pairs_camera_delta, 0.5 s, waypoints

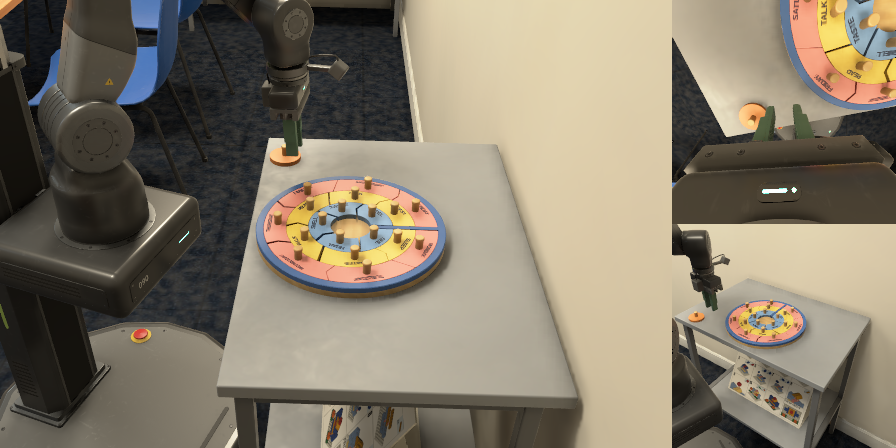R -73 -140 1236, 4 82 57, -15 57 -81, 25. Camera 681, 2 -81 -59

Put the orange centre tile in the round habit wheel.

position x=-22 y=-32 z=+61 rotation rx=+0.8 ry=-1.9 rz=+2.7
